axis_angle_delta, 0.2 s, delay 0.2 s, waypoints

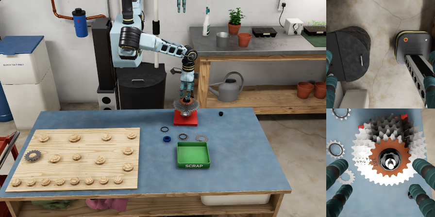R 384 -380 191, 0 -1 -100, 26 97 -1, 76, tips 19 -46 131, 19 46 131, -19 46 131, -19 -46 131. L 383 422 398, 0 0 -100, 0 -100 0, 112, tips 19 66 131, 19 -66 131, -19 -66 131, -19 66 131. Base. Camera 262 -1739 1031, 0 82 -57, 100 0 0

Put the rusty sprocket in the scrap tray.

right position: 0.2 1.6 -1.3; rotation: 0.56 -0.11 0.82 1.2; gripper: 7.6; thumb: 0.0 0.1 0.1; index: 0.0 0.0 0.0; middle: 0.0 0.0 0.0; ring: 0.0 0.0 0.0
left position: -0.1 0.0 0.0; rotation: -0.65 -0.76 -0.02 0.1
base: 0.0 0.0 0.1
